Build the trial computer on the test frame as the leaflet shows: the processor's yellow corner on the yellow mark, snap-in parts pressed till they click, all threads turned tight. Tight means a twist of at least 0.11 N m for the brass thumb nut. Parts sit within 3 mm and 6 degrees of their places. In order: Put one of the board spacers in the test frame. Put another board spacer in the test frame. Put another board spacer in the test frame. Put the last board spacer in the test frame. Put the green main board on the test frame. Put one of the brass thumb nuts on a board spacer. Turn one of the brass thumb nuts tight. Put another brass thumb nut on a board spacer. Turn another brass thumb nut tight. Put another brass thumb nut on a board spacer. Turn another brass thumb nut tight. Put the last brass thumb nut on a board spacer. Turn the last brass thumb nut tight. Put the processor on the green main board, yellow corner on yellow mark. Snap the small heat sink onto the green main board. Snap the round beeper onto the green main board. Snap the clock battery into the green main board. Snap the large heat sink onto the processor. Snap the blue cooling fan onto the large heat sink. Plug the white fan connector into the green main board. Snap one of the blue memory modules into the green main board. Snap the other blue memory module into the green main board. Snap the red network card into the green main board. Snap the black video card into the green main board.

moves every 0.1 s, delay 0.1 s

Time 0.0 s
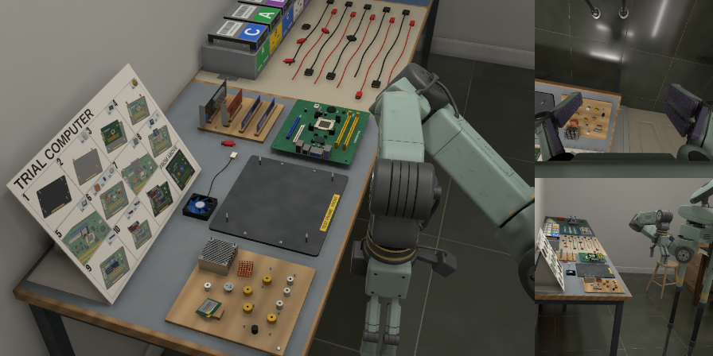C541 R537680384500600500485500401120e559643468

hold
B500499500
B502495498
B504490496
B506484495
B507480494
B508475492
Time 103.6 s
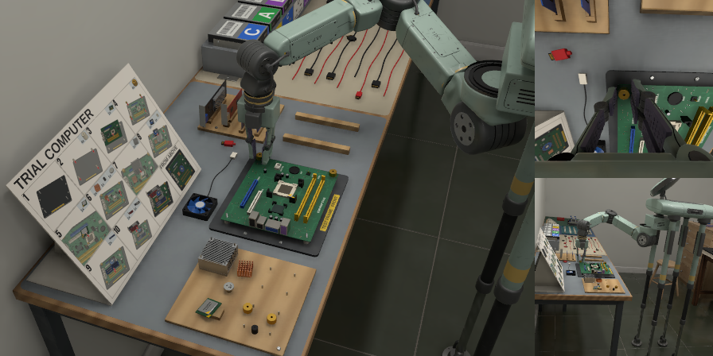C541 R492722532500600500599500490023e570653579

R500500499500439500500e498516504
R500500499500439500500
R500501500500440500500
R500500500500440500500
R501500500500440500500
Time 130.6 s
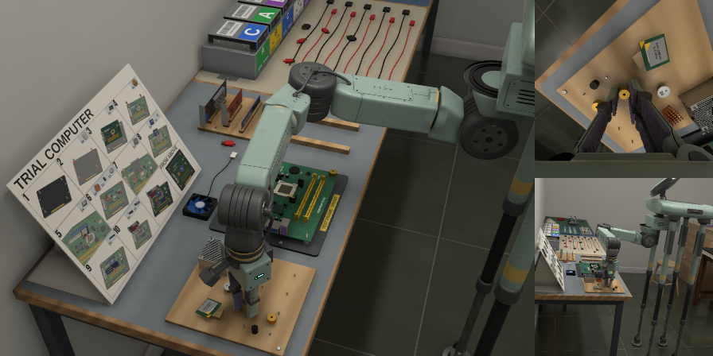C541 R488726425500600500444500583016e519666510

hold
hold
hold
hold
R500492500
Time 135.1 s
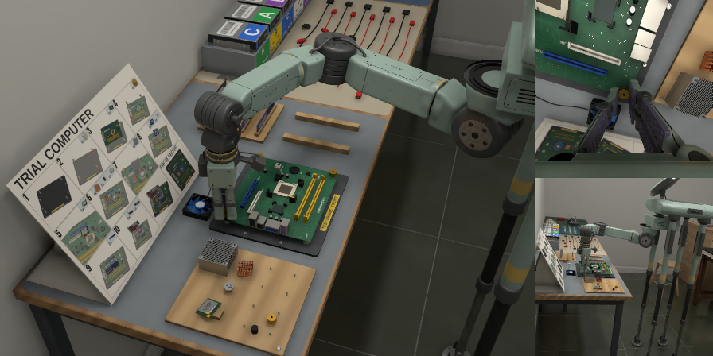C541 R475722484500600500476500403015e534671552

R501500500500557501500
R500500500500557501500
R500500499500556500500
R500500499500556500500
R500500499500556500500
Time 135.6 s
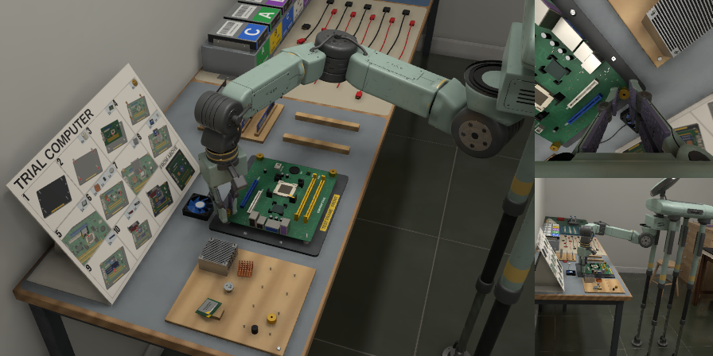C541 R475722484500600500405500470015e534670552

R500500499500557500500
R500500499500557501500e500498500
R500500499500557501500
R500500499500557500500
R499500499500557500500
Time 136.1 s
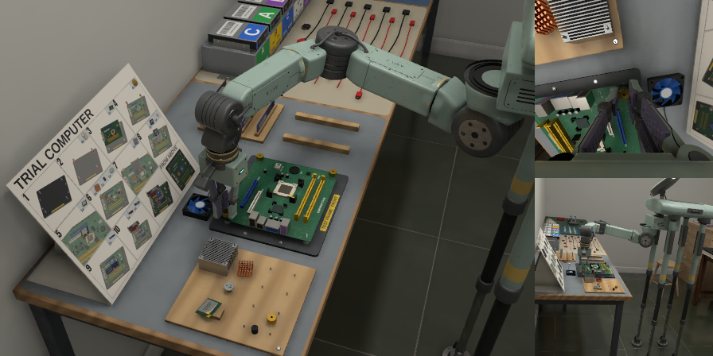C541 R476722484500600500426500568015e535668552

R499500499500556501500
R499500500500557501500
R499500500500556500500
R499500500500557500500
R499500500501556500500e500494498
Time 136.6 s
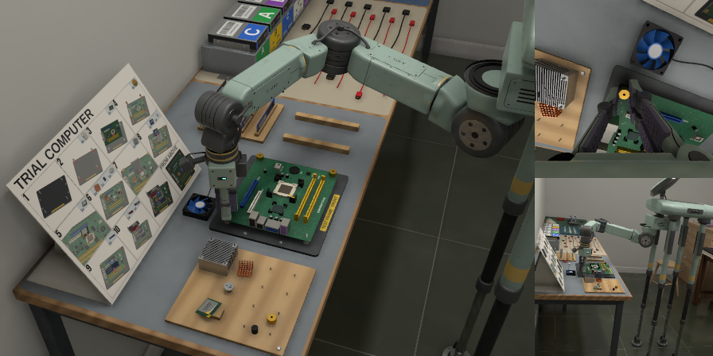C541 R475722484500600499519501598015e535664552

R499500500501556500500
R499500500501558501500
R499500500501558501500
R499500500500557500500
R500500500500556500500e501494499
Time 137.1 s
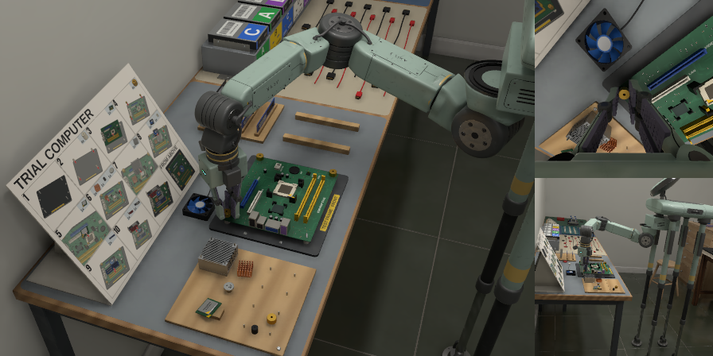C541 R475722484500600500594500534015e536660552

R500500501500556500500
R500500501500553500500
R500500500500533500500
hold
R500500500500502500500
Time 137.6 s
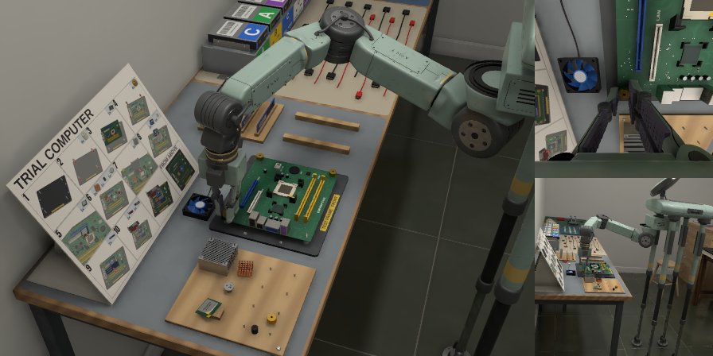C541 R475722484500600500594500465015e536657551

hold
R500500500500500500510
R500500500500500500507
hold
hold
R500500500500496500500
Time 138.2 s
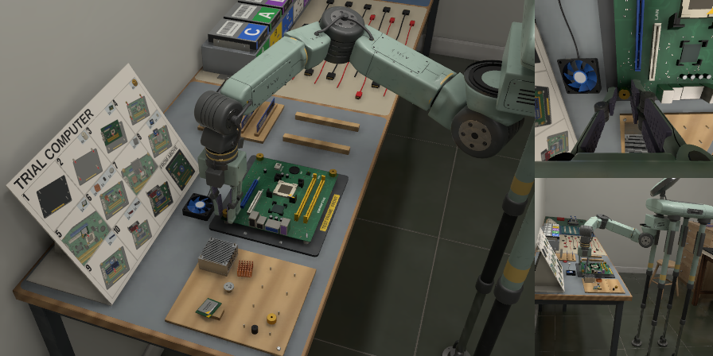C541 R475722484500600500593500464023e536657551

R500500500500476500500
R500500500500454500500
R500501500500443500500
R500501500500440500500
R500500500500439500500
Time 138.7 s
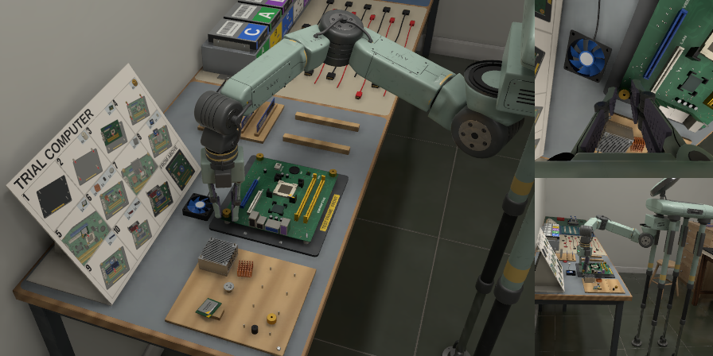C541 R475722484500600500596500529023e536660552

R500500499500439500500
R500500500500440500500e498511501
R500500500500440500500
R500500500500440500500
R501500500500440500500
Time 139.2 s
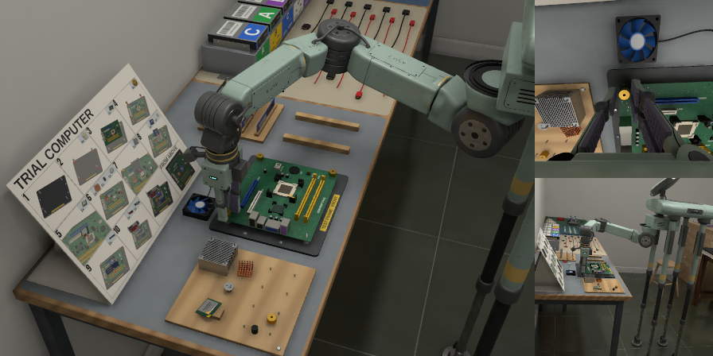C541 R475722484500600500527500596023e535664552

R501500499500440500500
R500500500500439500500
R500500500500440500500
R500500500500440499500
R500500500500440499500
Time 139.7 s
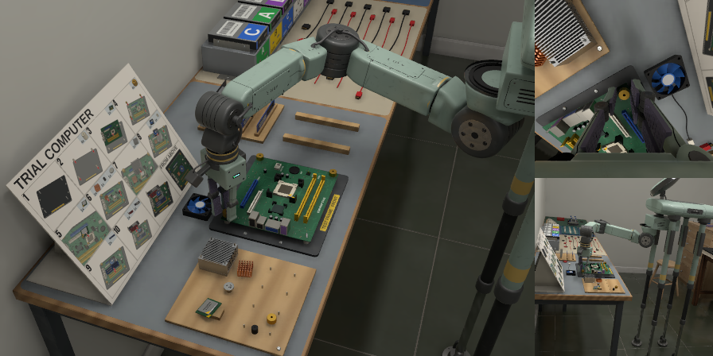C541 R475722484500600500421500561023e535668552

R500500500500439500500
R500500501500441500500e499508500
R500500501500439500500
R500501500500439500500
R500500500500439500500
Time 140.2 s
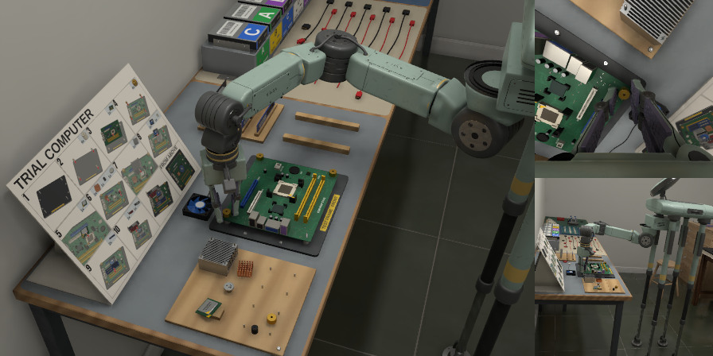C541 R475722484500600500410500457023e534671553

R500500500500439499500
R500500500500440499500
R500500500500440500500
R499500501500440500500
R499500501500440500500
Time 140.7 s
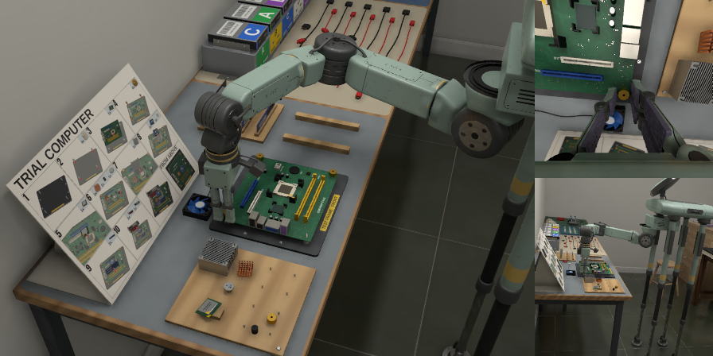C541 R475722484500600500499500400023e534672552

R500500500500445500500
R500500500500464500500
R500500500500486500500
hold
hold
